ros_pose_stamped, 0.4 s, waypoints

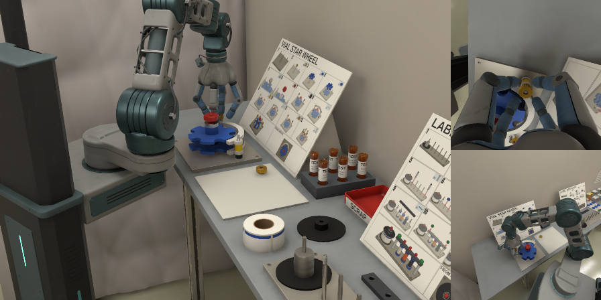R 433 -24 85, 0 0 -100, 52 -85 0, 43, tips 0 -31 157, 31 0 157, 0 31 157, -31 0 157. Base. Camera -757 -1177 687, 66 63 -40, 68 -73 -4
pose: {position: {x: 0.4333, y: -0.0244, z: 0.0851}, orientation: {x: 0.963, y: 0.270, z: -0.002, w: 0.001}}
gripper: {position: 0.0431}
thumb: {thumb_x: 0.0000, thumb_y: -0.0310, thumb_z: 0.1574}
index: {index_x: 0.0310, index_y: 0.0000, index_z: 0.1572}
middle: {middle_x: 0.0000, middle_y: 0.0311, middle_z: 0.1569}
ring: {ring_x: -0.0312, ring_y: 0.0000, ring_z: 0.1574}
base: {forward: 0.0000, left: 0.0000, turn_left: 0.000}

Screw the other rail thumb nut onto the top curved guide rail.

pose: {position: {x: 0.4320, y: -0.0455, z: 0.1120}, orientation: {x: 0.946, y: 0.326, z: -0.002, w: 0.001}}
gripper: {position: 0.0435}
thumb: {thumb_x: 0.0000, thumb_y: -0.0311, thumb_z: 0.1571}
index: {index_x: 0.0314, index_y: 0.0000, index_z: 0.1569}
middle: {middle_x: 0.0000, middle_y: 0.0313, middle_z: 0.1568}
ring: {ring_x: -0.0310, ring_y: 0.0000, ring_z: 0.1566}
base: {forward: 0.0002, left: 0.0000, turn_left: 0.001}
